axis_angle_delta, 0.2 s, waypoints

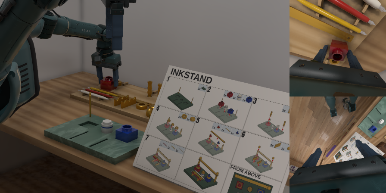R 332 -117 401, 0 0 -100, 0 100 0, 110. L 412 735 45, 11 14 -98, -79 62 0, 62. Base. Camera 213 -1132 613, 17 93 -32, 98 -17 3

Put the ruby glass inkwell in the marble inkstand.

left position: 0.0 0.0 0.0; gripper: 2.3
